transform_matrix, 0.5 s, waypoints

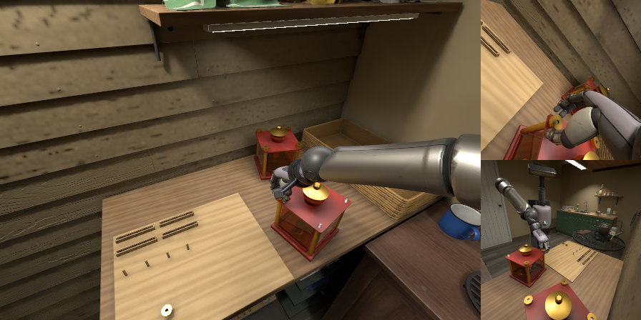R 546 -123 154, -1 -1 -100, 95 32 -1, 29, tips 10 19 104, 21 60 105, 5 60 105, -8 34 50. Base. Camera 137 -4 593, 79 -2 -61, -2 -100 0
matrix: -0.317 0.948 -0.009 0.546 0.948 0.317 -0.006 -0.123 -0.003 -0.011 -1.000 0.154; gripper: 0.029; thumb: 0.010 0.019 0.104; index: 0.021 0.060 0.105; middle: 0.005 0.060 0.105; ring: -0.008 0.034 0.050
base: 0.000 0.000 0.000

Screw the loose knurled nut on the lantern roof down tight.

matrix: -0.682 0.731 0.004 0.547 0.731 0.682 0.001 -0.127 -0.002 0.003 -1.000 0.156; gripper: 0.017; thumb: 0.013 0.022 0.104; index: 0.020 0.052 0.105; middle: 0.005 0.051 0.106; ring: -0.008 0.034 0.056
